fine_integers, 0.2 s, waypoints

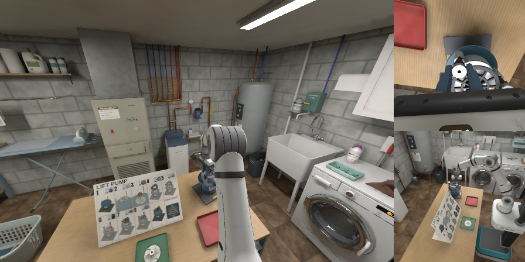R 620 -141 214, 0 0 -100, 96 27 0, 25. Base. Camera 13 121 780, 87 -29 -39, -32 -95 0
62024,-14054,21449,-19030,-24990,-15,2533,0,0,0

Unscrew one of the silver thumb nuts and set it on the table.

61991,-14035,21727,-12098,-28996,-25,6,1,6,-6
